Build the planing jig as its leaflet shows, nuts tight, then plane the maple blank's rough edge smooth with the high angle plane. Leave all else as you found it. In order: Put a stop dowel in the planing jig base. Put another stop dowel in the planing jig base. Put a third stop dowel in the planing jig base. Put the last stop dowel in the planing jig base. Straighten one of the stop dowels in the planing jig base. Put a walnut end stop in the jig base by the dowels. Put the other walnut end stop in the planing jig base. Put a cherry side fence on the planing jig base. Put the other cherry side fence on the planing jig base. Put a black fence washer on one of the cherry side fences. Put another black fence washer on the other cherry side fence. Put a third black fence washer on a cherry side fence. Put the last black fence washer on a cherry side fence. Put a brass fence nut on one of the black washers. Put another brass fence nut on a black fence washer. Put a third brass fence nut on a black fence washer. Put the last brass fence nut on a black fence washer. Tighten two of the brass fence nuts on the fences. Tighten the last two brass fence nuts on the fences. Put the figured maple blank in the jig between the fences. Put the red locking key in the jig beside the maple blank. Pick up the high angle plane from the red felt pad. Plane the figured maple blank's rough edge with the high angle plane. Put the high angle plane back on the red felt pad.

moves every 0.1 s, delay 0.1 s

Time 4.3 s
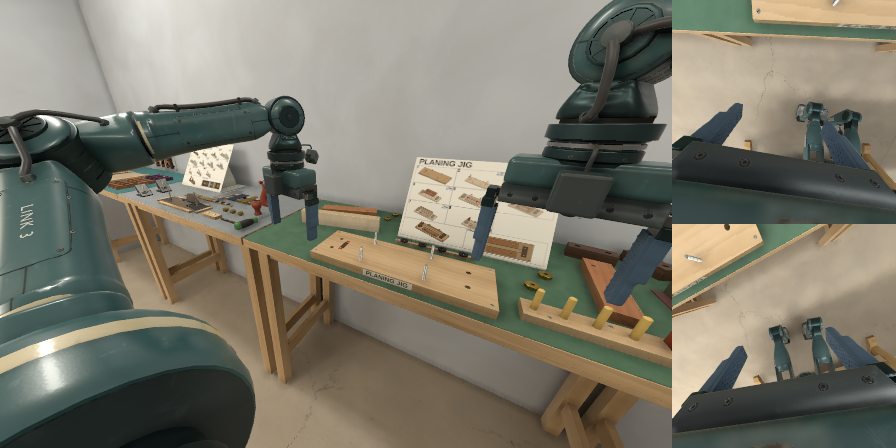C524 R557540303500600500574501433110e586497235 L476552357500600499575499434110e412509318 E541524

hold
E490506
E465521
E432541
E401559
E383570
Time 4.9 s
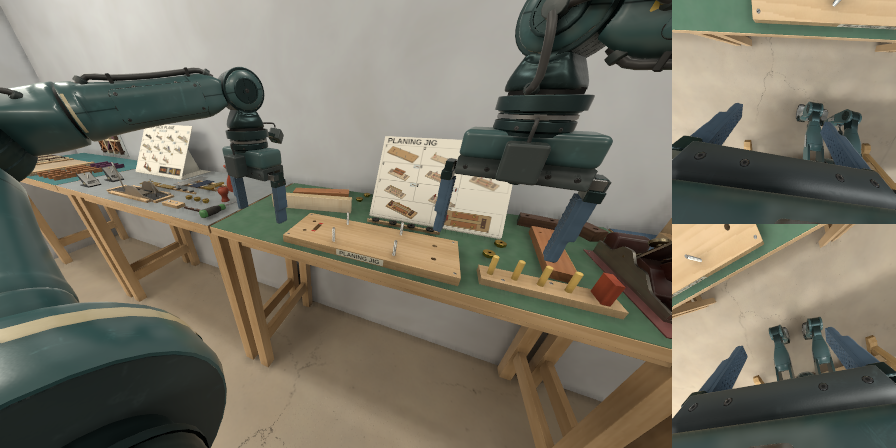C532 R537536316500600500588500452110e582494256 L446548349501600499588499453110e393505297 E528532

E384570
E403559
E436539
hold
hold
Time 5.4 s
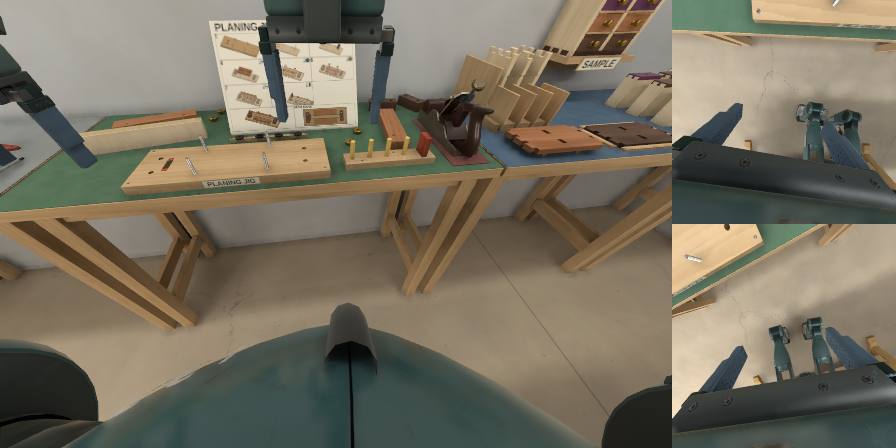C548 R492530327500600500600500498110e559487294 L395542315501600500600499498110e373499244 E501548

hold
hold
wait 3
R500498500 L500498500
R500493500e500493500 L500493500e500493500
R500486500e500486500 L500486500e500486500
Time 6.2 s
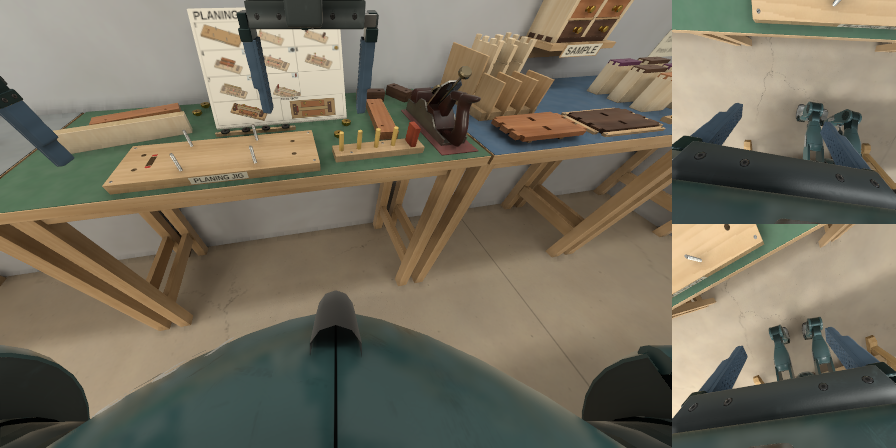C549 R490529327500600500600500499110e558486295 L394541314501600500600499500110e373498243 E500549

R500481500e500481500 L500481500e500481500
R500477500e499479500 L500477500e501479500
R500474500e499478499 L500474500e501477500
R500477500e499479500 L500477500e501478500
R500480500e500479500 L500480500e500479500
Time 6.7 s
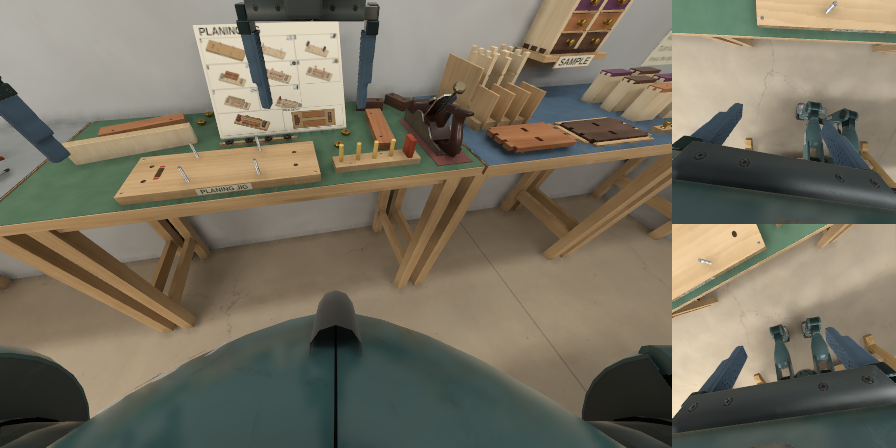C549 R490528327499600500600501499110e558485295 L394540314501600500600499500110e373497243 E500549

R500481500e500479500 L500480500e500479500
R500480500e500480500 L500480500e500480500
R500480500e500480500 L500481500e500480500
R500480500e500480500 L500480500e500480500
R500480500e500480500 L500480500e500480500
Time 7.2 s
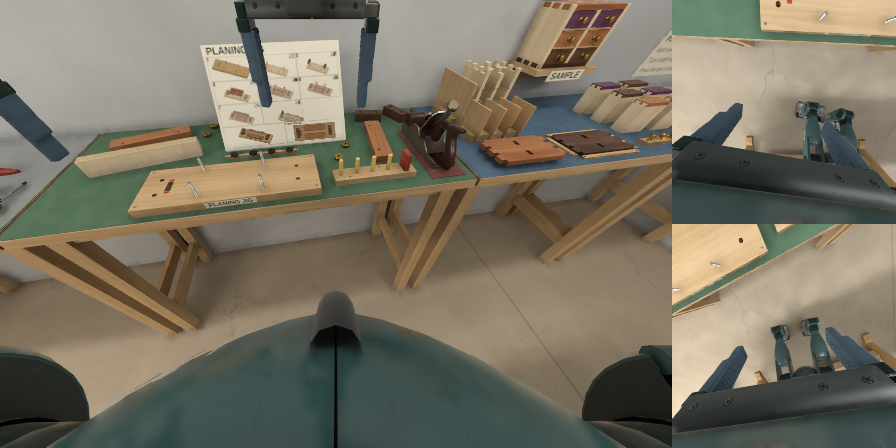C549 R490528327500600500600500499110e558485295 L394540314501600500600499500110e373497243 E500549

R500480500e500480500 L500480500e500480500
R500481500e500480500 L500481500e500480500
R500481500e500480500 L500480500e500480500
R500480500e500480500 L500480500e500480500
R500480500e500480500 L500480500e500480500
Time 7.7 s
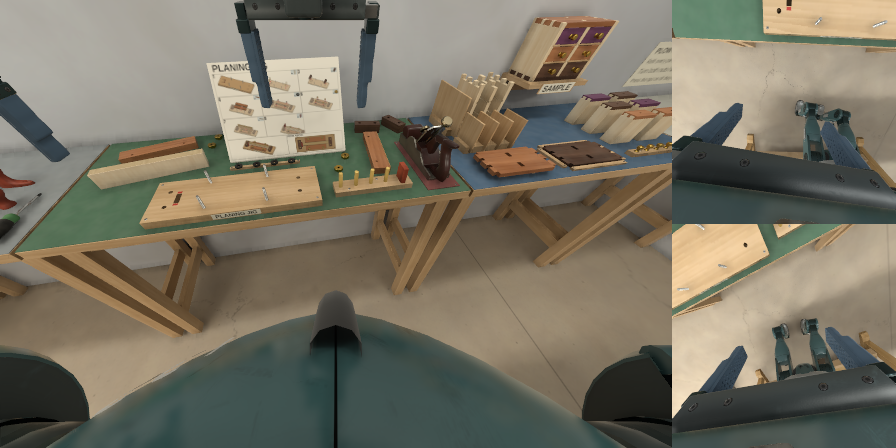C549 R490528327500600500600500499110e558485295 L394540314501600500600499500110e373497243 E500549

R500481500e500481501 L500481500e499481500
R500483500e501481501 L500483500e499482500
R500487500e502482501 L500487500e498484500
R500493500e501489501 L500493500e499490500
hold
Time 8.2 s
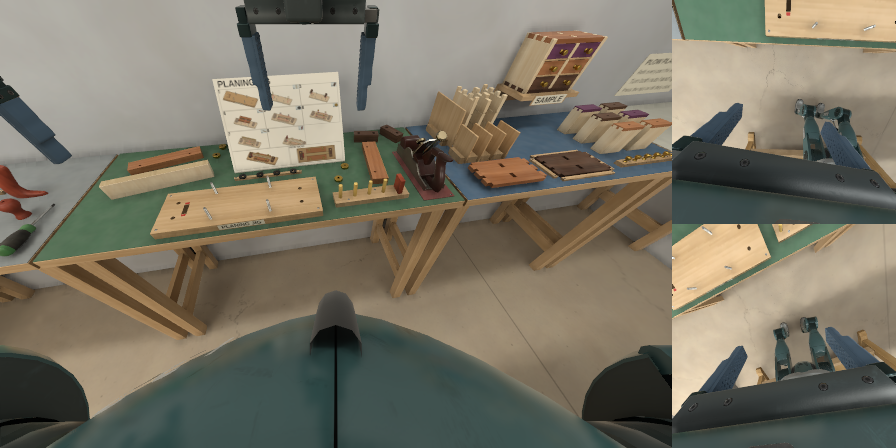C549 R490530327499600500600501499110e558487295 L394542314501600500600499500110e372499243 E500549

hold
hold
hold
hold
L499500500
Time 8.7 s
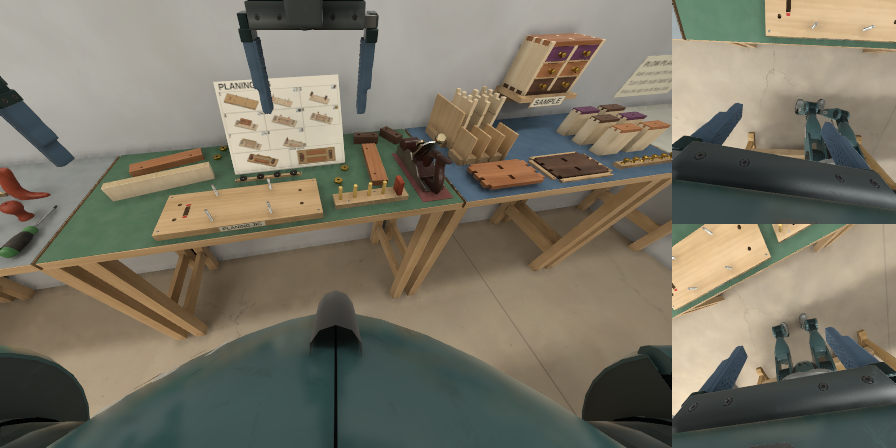C549 R490530327499600500600501499110e558487295 L394542314501600500600499500110e373499243 E500549

L497503498
L493509495
L489515493499500500500e494511493
L486522490498500500500e493514491
L486528488498501500500e490521490
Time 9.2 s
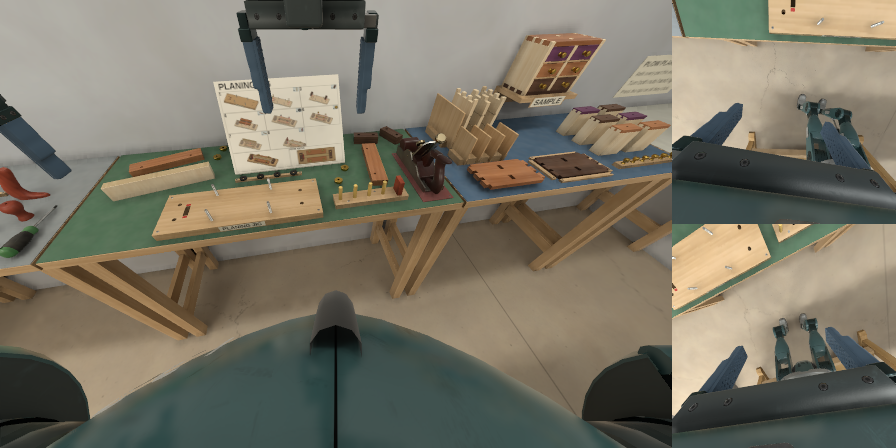C549 R490530327499600500600501499110e558487295 L390548311501600499600499500110e370504240 E500549

L489535487497503500500e488528490
L493540487497505499500e489531492
L499545488497507499500e489537494
L507546491498510499500e491538498
L516547493498513498500e493541503
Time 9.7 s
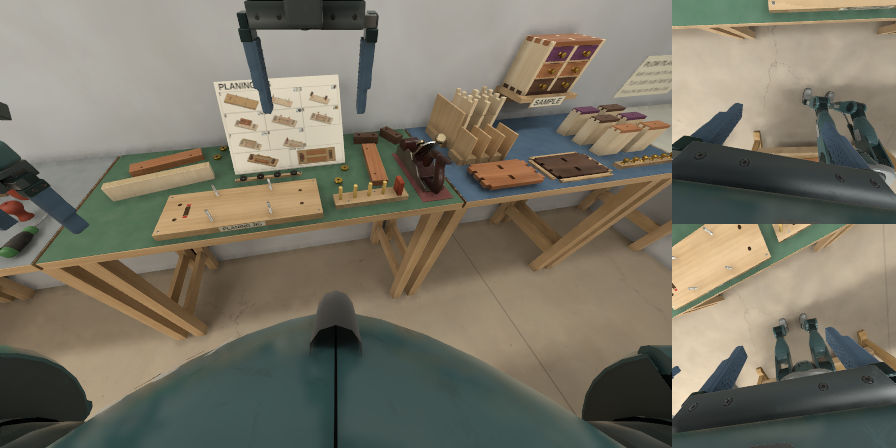C549 R490530327499600500600501499110e558487295 L388570304502600494599497489110e364522236 E500549

L524545497498516498500e496540510
L531541500499518499500e499540514
Re500499499 L535536502500519499500e501536518
L538529504502519499500e503530520
L541524506503521500500e505528524
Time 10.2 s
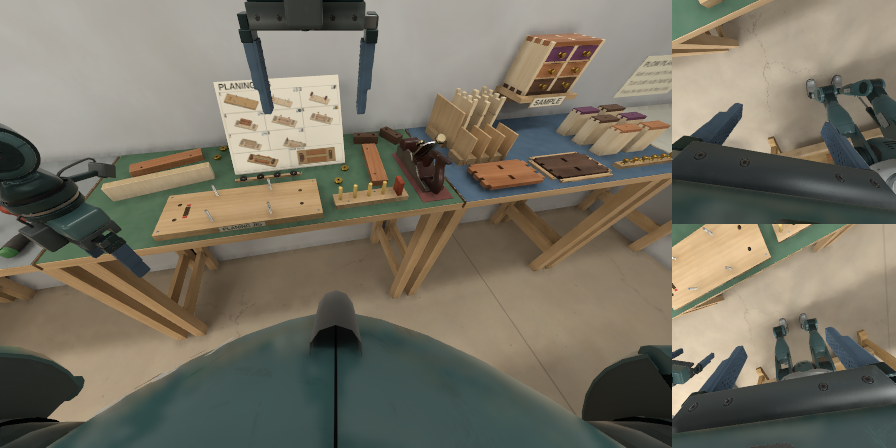C549 R490530327500600500600500499110e558487295 L405591304503600493590495457110e364542245 E500549

L538519505503519500500e506522523
L533513504504517500500e507517520
L528509503504515501500e506512518
L522506502503511501500e505507515
L515504502502508500500e504505510
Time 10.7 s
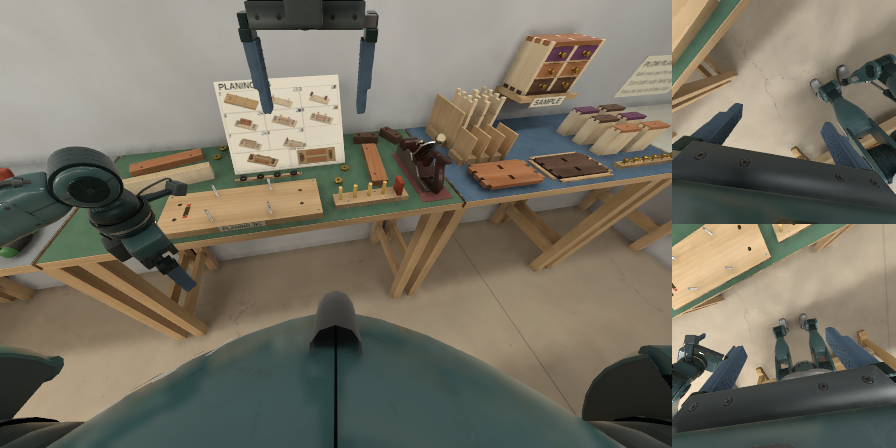C549 R490530327500600500600500499110e558487295 L422598306500600499573500432110e367551256 E500549

L508502501e502502505
L502500500500501500500
hold
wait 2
R499500500
R497501498499501502500
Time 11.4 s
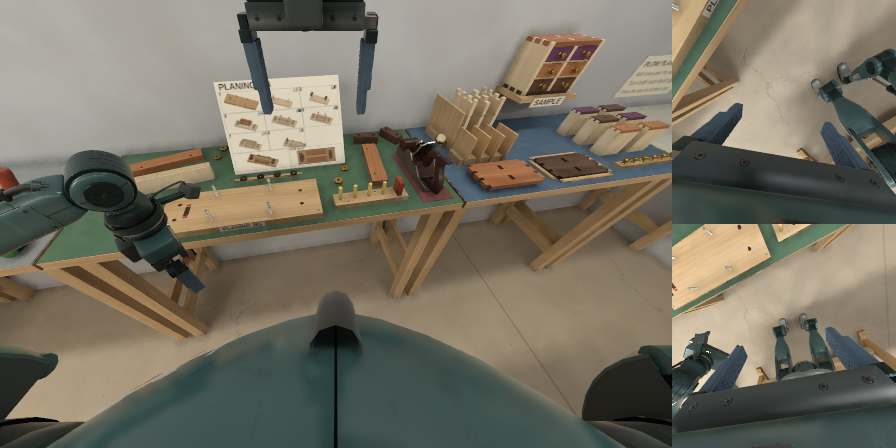C549 R490530327499600500600501499110e558487295 L424599306500600500570500429110e368552257 E500549

R492501495497502505500
R488501492495504508500
R483501489493506511500e504504502
R479500486490507514500e505504502
R475498483487509516500e507506504
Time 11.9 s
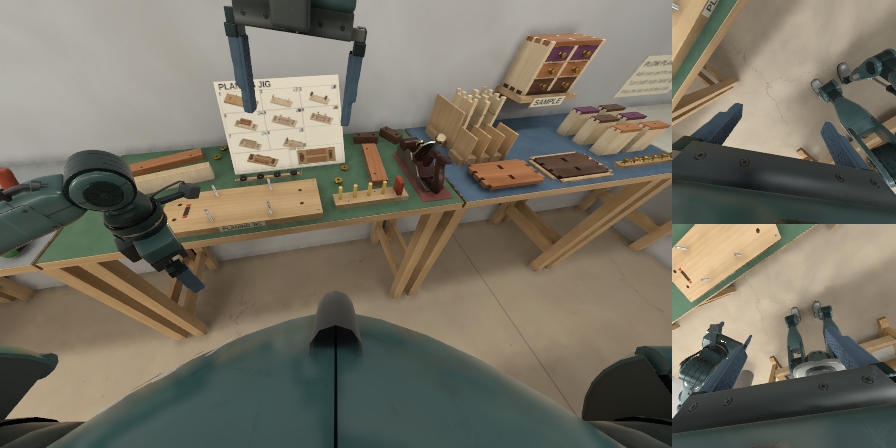C549 R483530322482598490598517490110e560489296 L424598306500600500570500429110e368552257 E500549

R471494481484511518500e508508506
R468488479481514520500e509509506
R468481479477516520500e510510505
R468475479473519521500e511511506
R468466483468521522500e513512506
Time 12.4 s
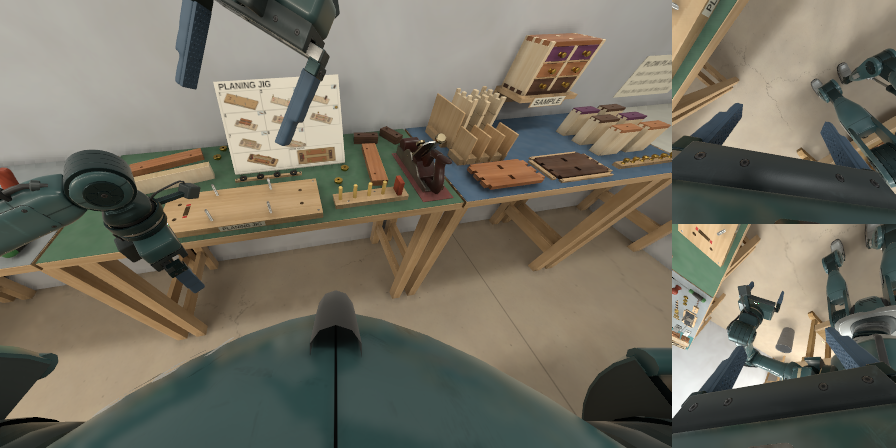C549 R466522312443575467579539453110e565493299 L424598306500600500570500429110e368552257 E500549

R471458488464522521500e513513506
R476452496459523520500e514514506
R481449505454524519500e515516506
R488448517450523517500e515517506
R495451529445523515500e516518505
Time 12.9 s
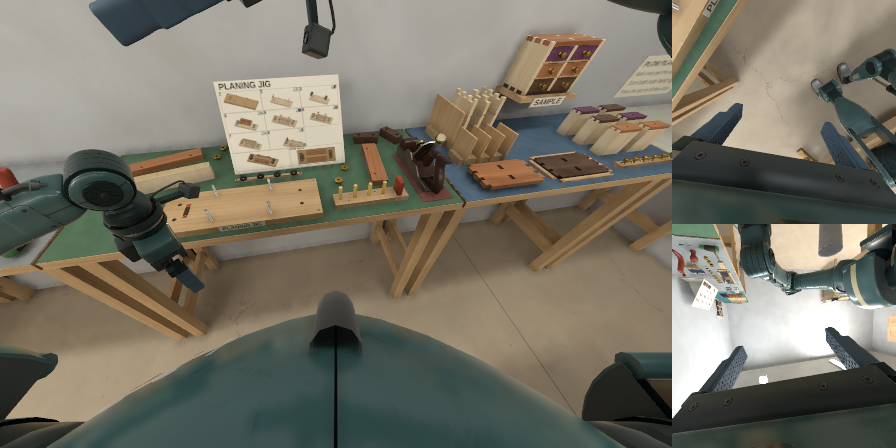C549 R454497312408516463537500407110e572501302 L424598306500600500570500429110e368552257 E500549

R502459541441522513500e516518504
R508472552437522511500
R512491558436520509500
R514511561435519507500
R516532560435519504500
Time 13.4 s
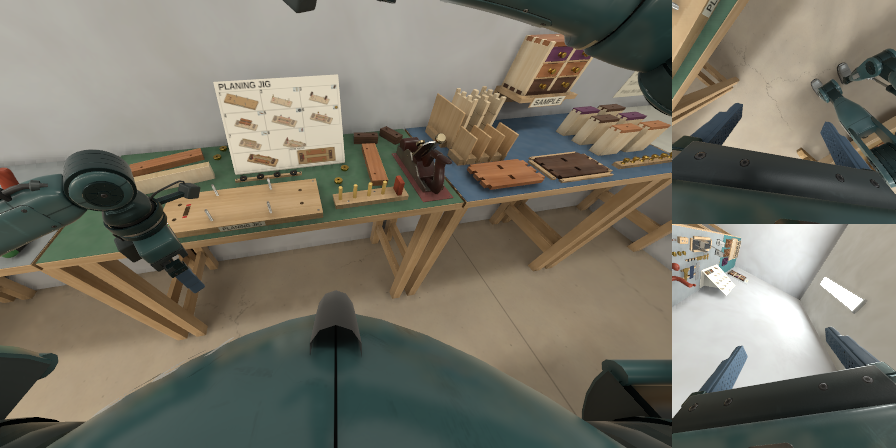C549 R458487340403479511514412455110e580511304 L424598306500600500570500429110e368552257 E500549

R518551555436520502500
R519567546437520501500
R522580535440521499500
R524587523444522497500e508513500
R528591511446523495500e506511500
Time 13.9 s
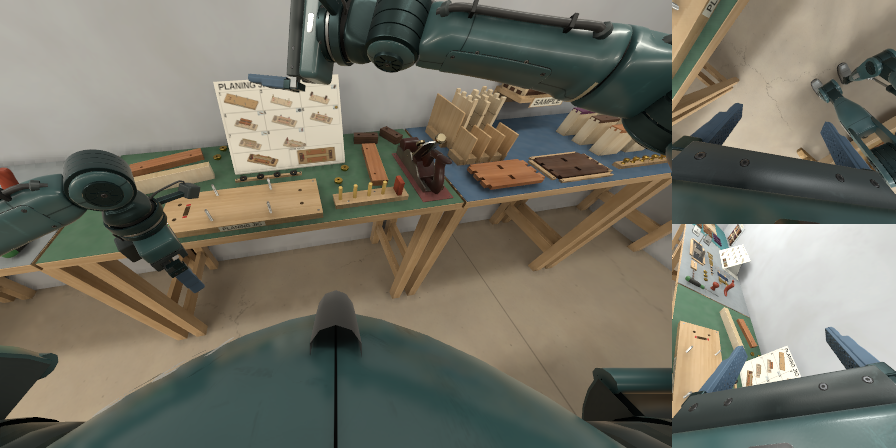C549 R470525362417519553519421558110e585520304 L424598306500600500570500429110e368552257 E500549

R532590499450524493500e505510500
R535588489454525492500e505511500
R538582480458526490500
R539574473461525489500
R540565467465524488500
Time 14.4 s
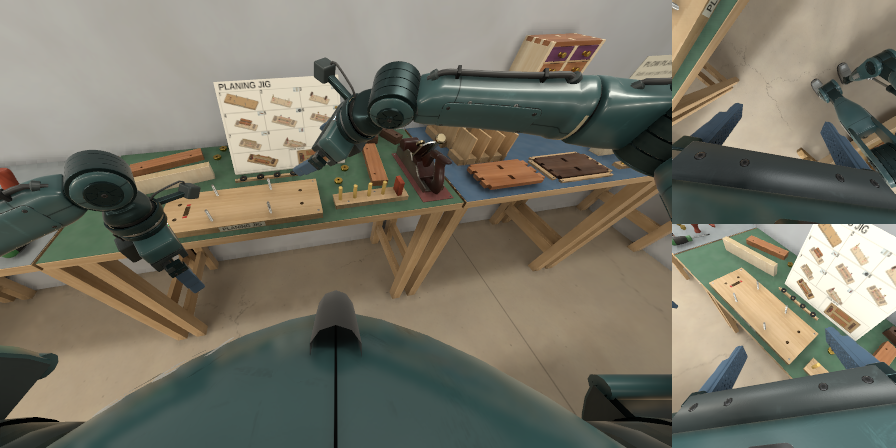C549 R489571354449573545550482585110e588526304 L424598306500600500570500429110e368552257 E500549

R539554465470522487500
R538546464473521486500
R534537464477519486500
R531529467481516487500
R528522471484513488500e501508500
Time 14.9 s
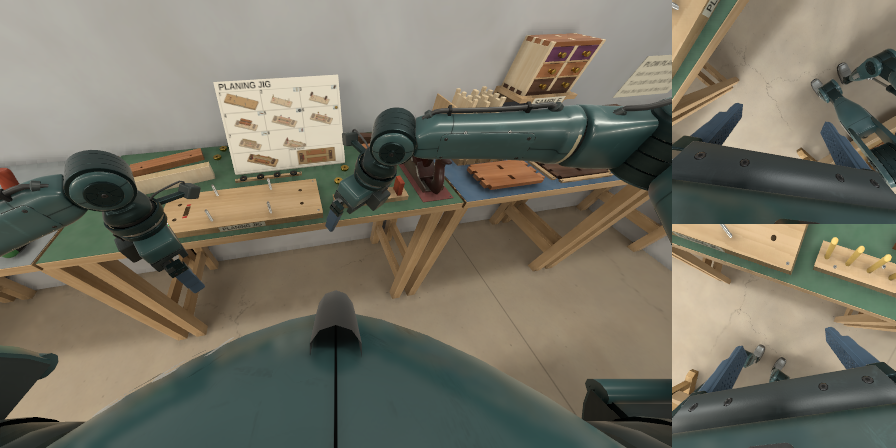C549 R509594334482597517577503563110e590530304 L424598306500600500570500429110e368552257 E500549

R524516474487511489500e501507500
R520512478490509490500e501505500
R515508484493507493500
R509505489495505495500
R505502495
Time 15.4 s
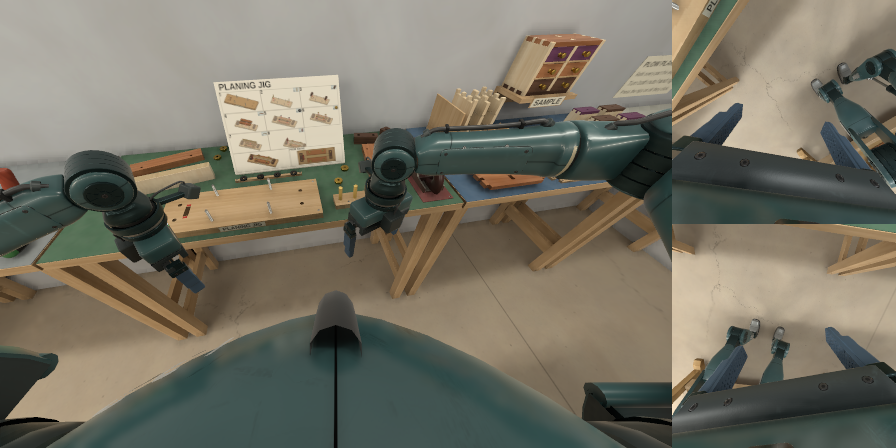C549 R519600324499600501587500550110e591532304 L424599306500600500570500429110e368552257 E500549

R501501499499500499500
hold
R500500500
hold
B501500501
B509499504
B521497510
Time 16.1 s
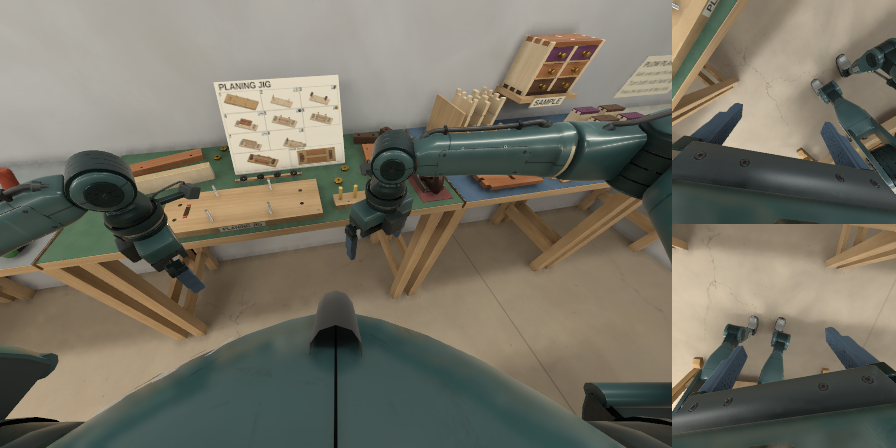C549 R519600323500600500587500550110e591532305 L424599306500600500570500429110e368552258 E500549

B534495517
B545494523
B554493527
B560492529
B562492530
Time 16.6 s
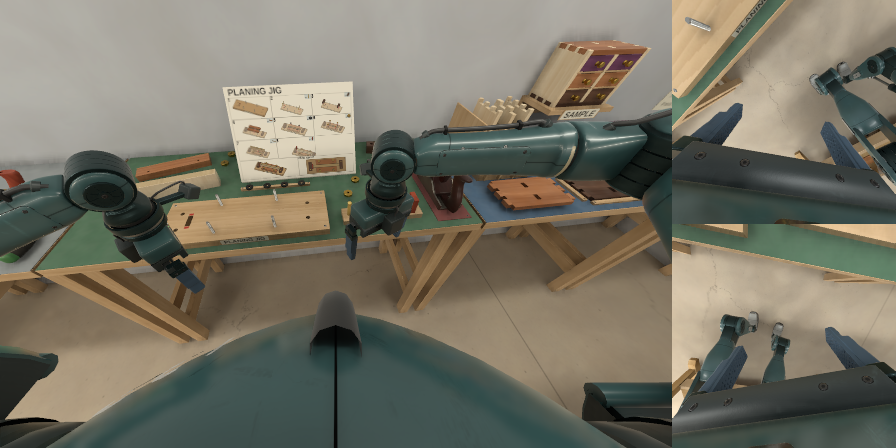C549 R519600323500600500587500550110e590532308 L424599306500600500570500429110e368552259 E500549

B562492530
B558493529
B552493527
B544494523
B534495517
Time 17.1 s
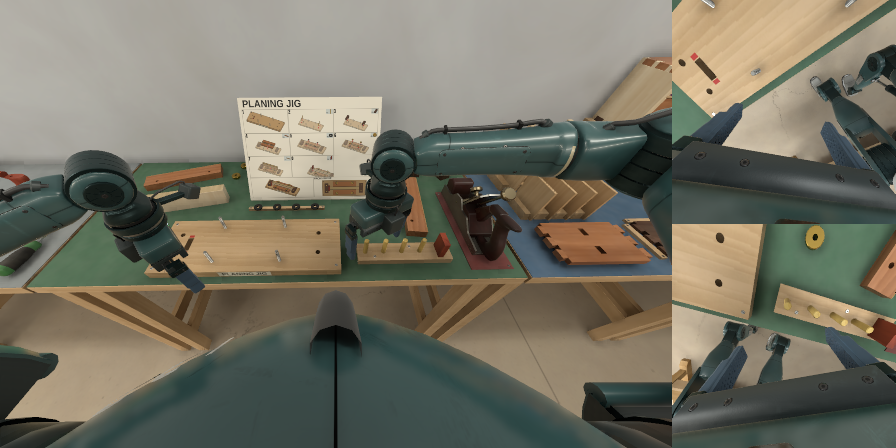C549 R519600323500600500587500550110e590532306 L424599306500600500570500429110e368552258 E500549

B521497510
B509499504
hold
hold
hold
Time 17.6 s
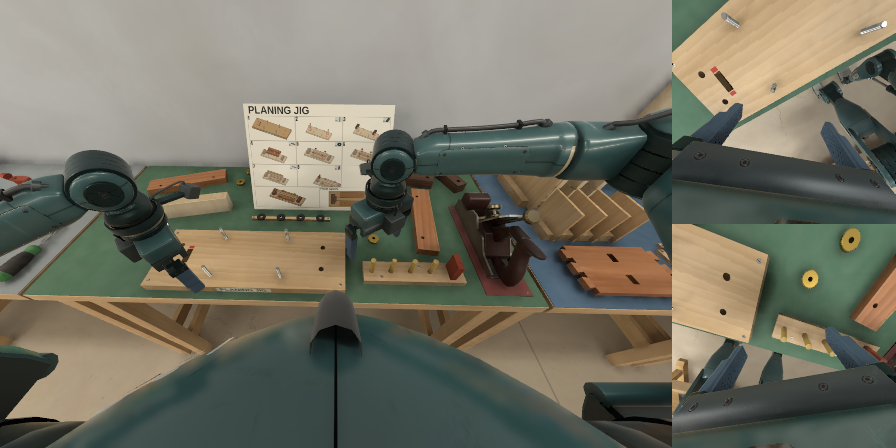C549 R519600323500600500587500550110e591532304 L424599306500600500570500429110e368552257 E500549

hold
hold
hold
R502514495500500500460
R503528490500500500460
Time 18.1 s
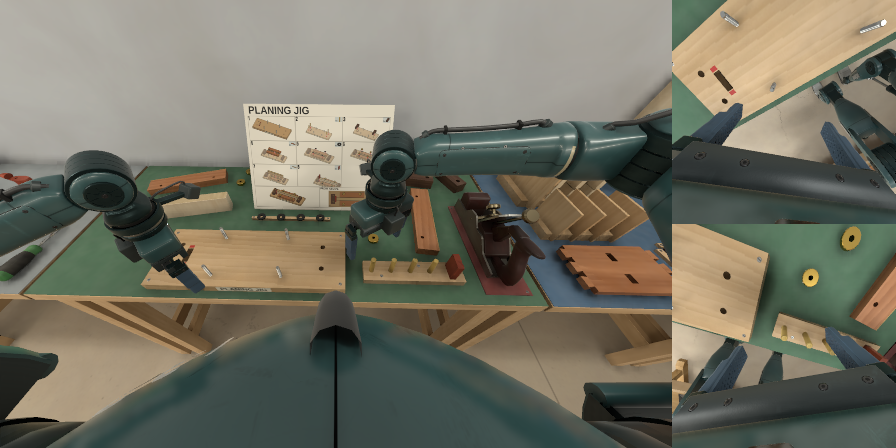C549 R519603323500600500587500550109e591533304 L424599306500600500570500429110e368552257 E500549

R503534492500500500460
R501531497500500500460
R500523500500500500460
R500513501501500500460
R500505500501500500460
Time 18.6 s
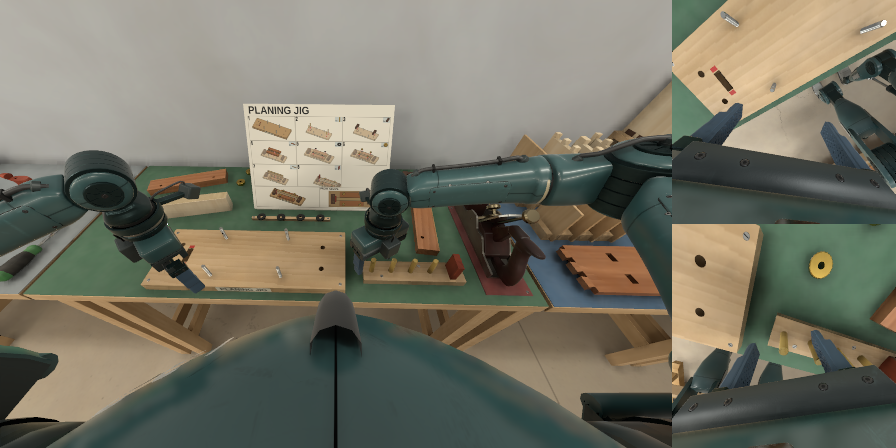C549 R520616320500600500587500550064e591541304 L424599306500600500570500429110e368552257 E500549

R500501499500500500462
R500500500
R500500500500500500460
R500500500500500500463
hold
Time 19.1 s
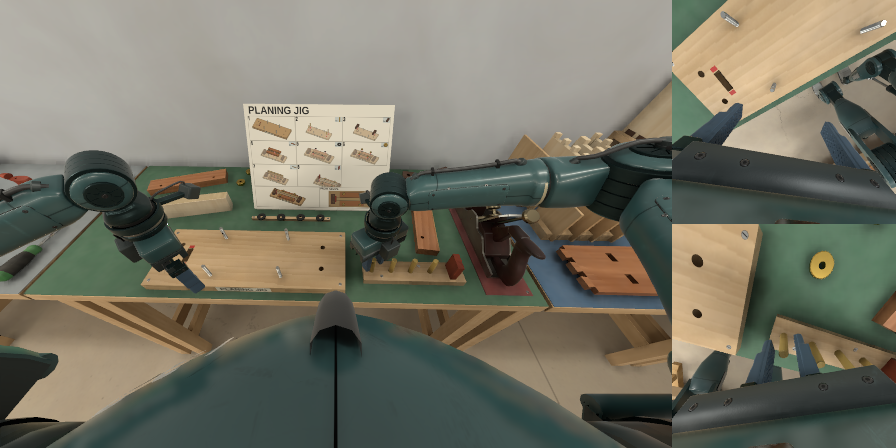C549 R520617320500600500587499550019e591541304 L424599306500600500570500429110e368552257 E500549

hold
hold
hold
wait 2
R500484500
R496470500e500482501
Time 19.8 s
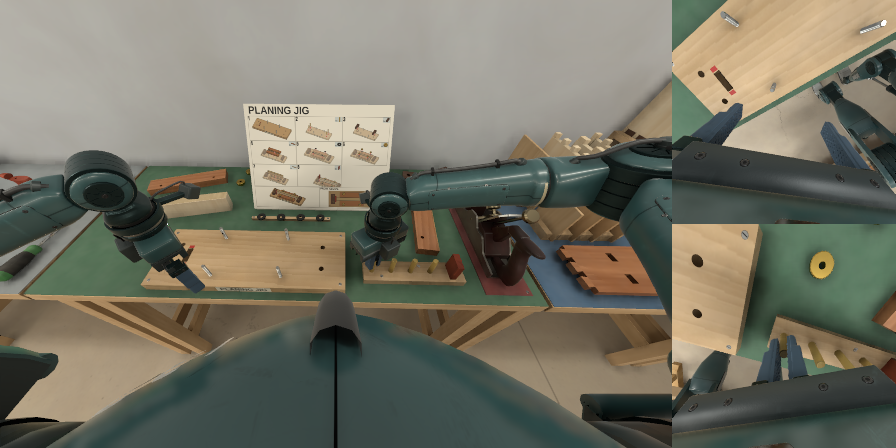C549 R520614320500600500587500550010e591540303 L424599306500600500570500429110e368552257 E500549

R480474500e483484509
R462487500500501500500
R451498501
R448504502500502500500
R451506501
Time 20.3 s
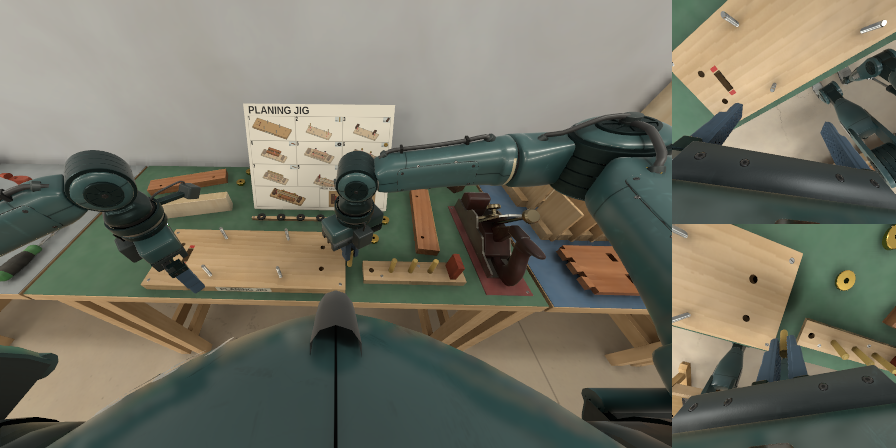C549 R500608321501600500588499548010e573538310 L424599306500600500570500429110e368552257 E500549

R458505501
R477502501
R492501500
hold
hold
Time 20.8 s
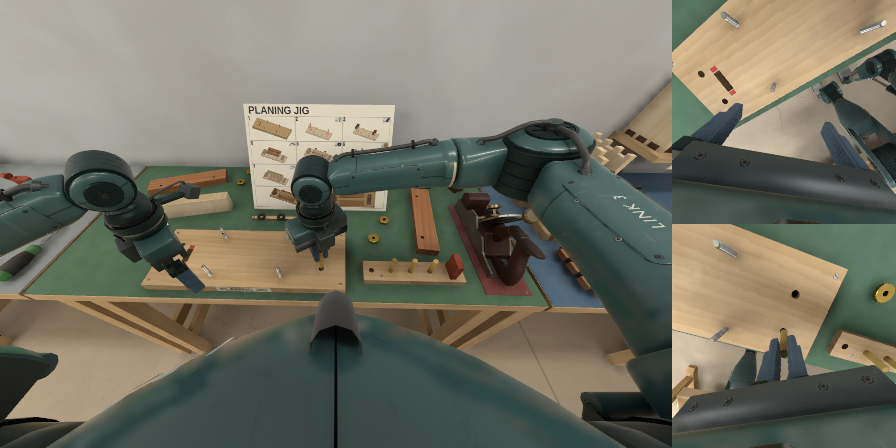C549 R489609321500600500588500548010e562540312 L424598306500600500570500429110e368552257 E500549

R500503499e500498500
R500506498
R500508499
R500510499
R500510500
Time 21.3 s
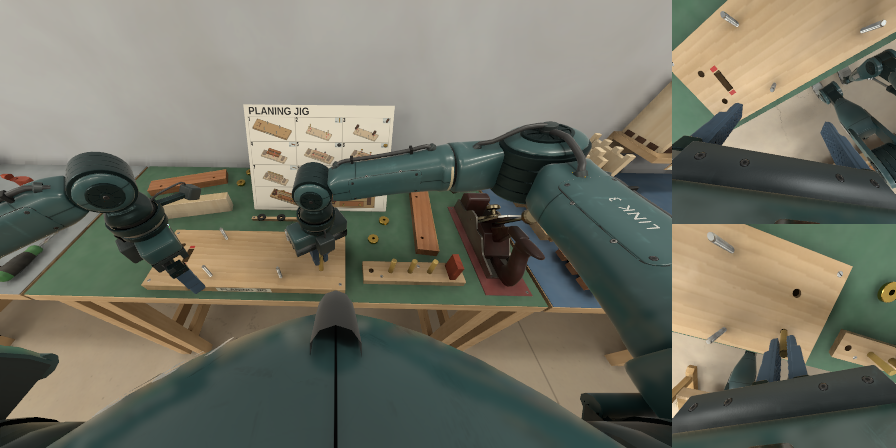C549 R489613320500600501588500548010e562541312 L424599306500600500570500429110e368552257 E500549

R500511500
R500515500
R501517500
R501519499
R502521499
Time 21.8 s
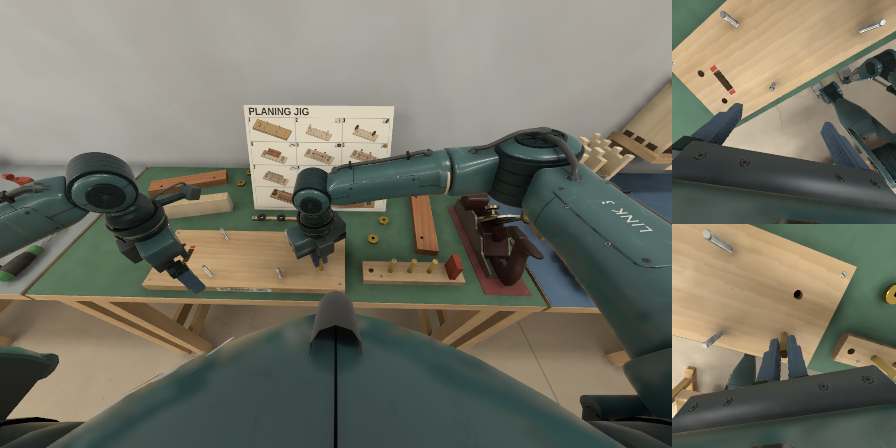C549 R488615321500600501588499548011e561543313 L423599306500600500570500429110e368552257 E500549

R502521498
R503521498
hold
hold
R502515498
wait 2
R502506499
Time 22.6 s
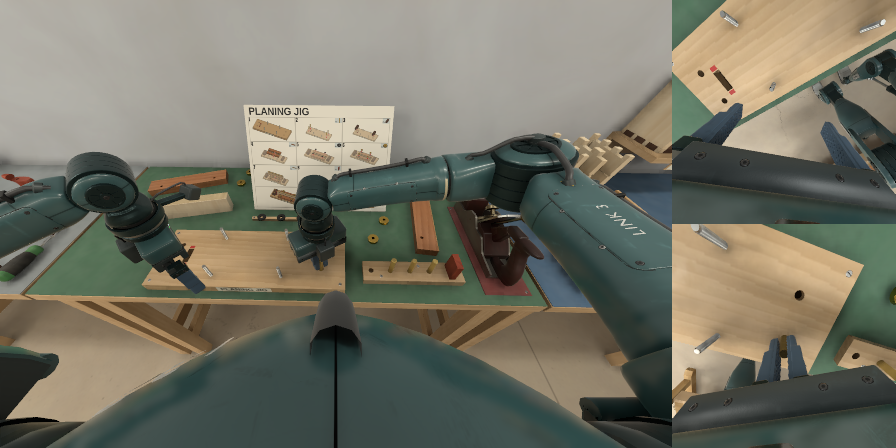C549 R488618321500600502588499548010e561544312 L423599306500600500570500429110e368552257 E500549

R501499500
R500497500
hold
hold
hold
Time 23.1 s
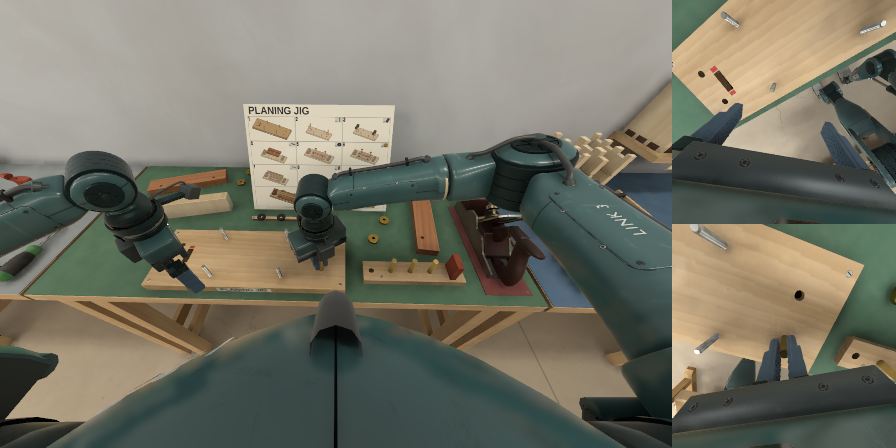C549 R488618320500600501588500548010e561544312 L424599306500600500570500429110e368552257 E500549

R501497500500500500518
hold
hold
R500501499
hold
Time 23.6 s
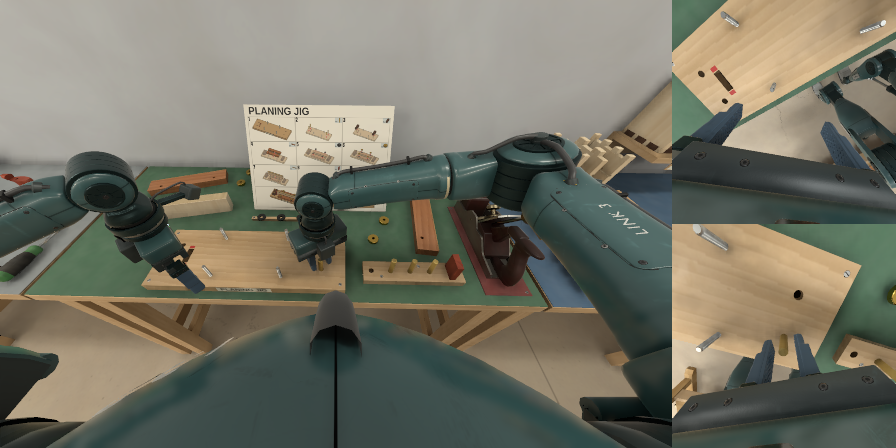C549 R489617320500600501588500548028e562544312 L424599306500600500570500429110e368552257 E500549

hold
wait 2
R501483500e502488501 L517501502500501500460
R505467500e507478501 L534502504500503500460
R522466499 L545502506500504500460
R539474498 L550502507501504500460e528514544
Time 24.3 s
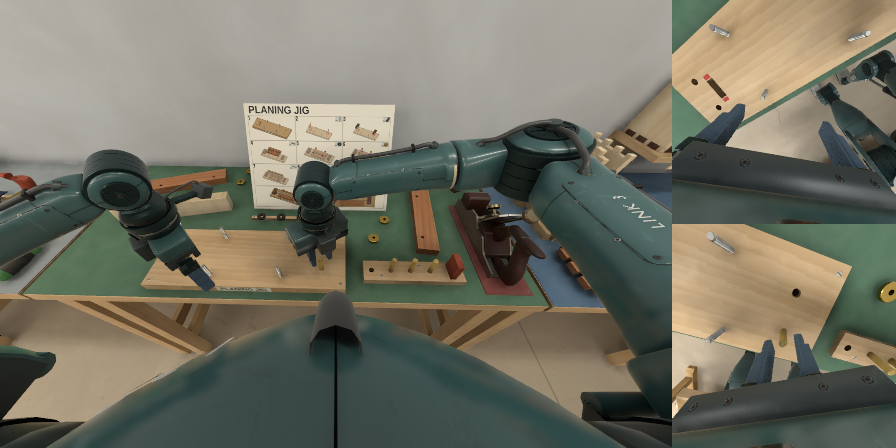C549 R490607320500600501588500548028e566536312 L433599307500600500568500427095e374559268 E500549

R550481497 L554503507500504500460e530501547
R553488497 L552502507500504500460e532496545
R555491497 L553503507500504500460e536494544
R555490497 L552503507501504500463e539494540
R554490497 L552503506501504500500e542498535
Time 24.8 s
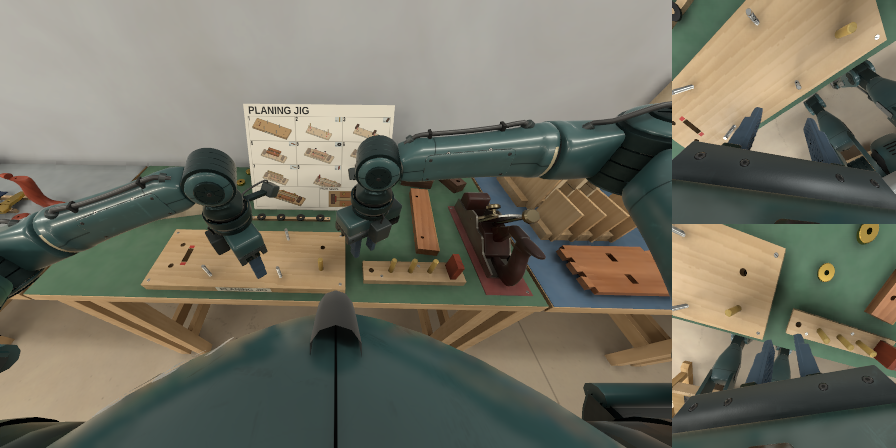C549 R518599319499600501588500548028e594531302 L461601311500600500563500422050e393559292 E500549

R555490497 L553503506500504500500e544494533
R554490497 L552502507500504499500e545494528
R555490497 L553502507500504499500e548498523
R555490497 L552503506500504500500
R555491497 L552503506501504500500
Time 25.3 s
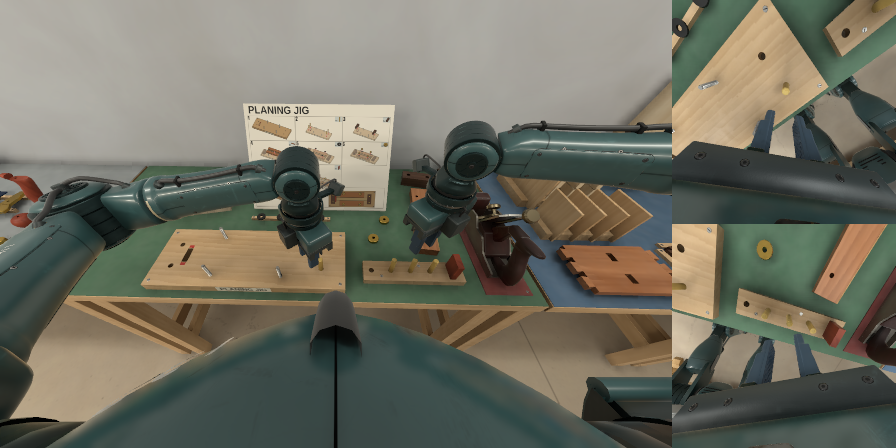C549 R548593317500600501588500548028e618530280 L490602314500600500557500418026e419557307 E500549

R554491498 L552503507501504499500
R553490498 L552503507500504499500
R554490498 L552503506500504500500
R554491498 L551502506501504500500
R549491498500500500500 L547502506501504499500
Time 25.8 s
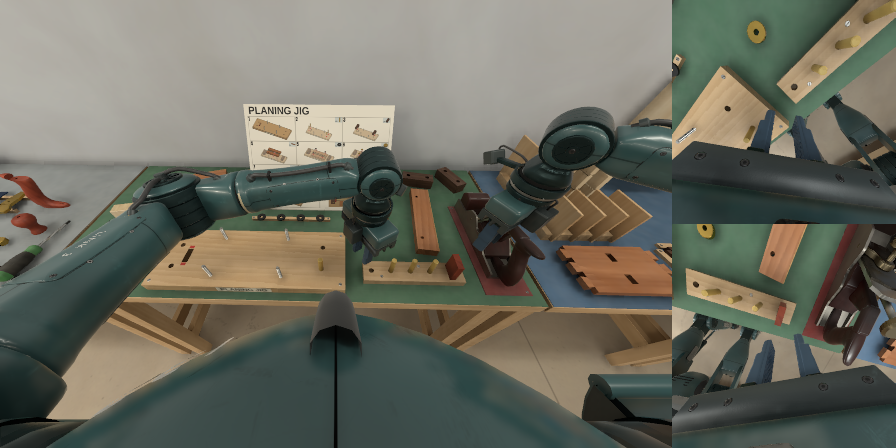C549 R578588316500600500588500548028e629533257 L519604317499600500550500414026e448557309 E500549

R540492498 L538502505500503499500
R523495499 L521501503500502499500
R508499500 L507500502
L500500501
hold
